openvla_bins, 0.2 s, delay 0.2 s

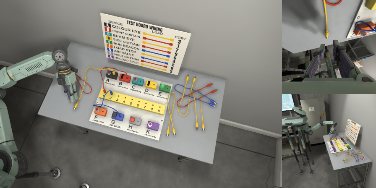R -376 16 1137, 3 84 55, 92 19 -35, 24. Base. Camera 2020, -1 -34 -94

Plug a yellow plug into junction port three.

128 130 131 128 128 128 51 128 128 128
